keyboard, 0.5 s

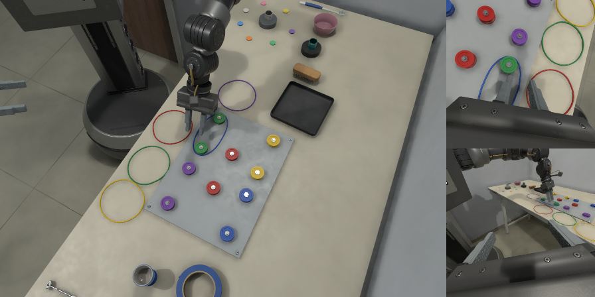R -598 686 532, 89 29 34, 41 -23 -88, 110. L -113 800 481, -16 87 -46, -94 0 33, 33. Camera 843, -3 89 46, 100 3 0

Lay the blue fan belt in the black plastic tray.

L> a1 f7 s1 x10
